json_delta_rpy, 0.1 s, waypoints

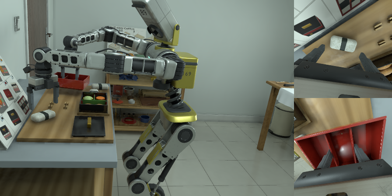R 518 -155 94, 1 1 -100, 97 -25 0, 65. L 604 225 92, 0 0 -100, -72 -69 0, 110. Base. Camera 439 1413 537, -22 -92 -32, -98 20 10

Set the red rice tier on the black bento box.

{"right": {"position": {"x": -26.5, "y": 48.1, "z": 20.3}, "rotation": {"roll": -0.2, "pitch": 0.5, "yaw": -16.3}, "grip": 0.50}, "left": {"position": {"x": -0.1, "y": 0.2, "z": -0.1}, "rotation": {"roll": 0.1, "pitch": -0.2, "yaw": -0.3}}}
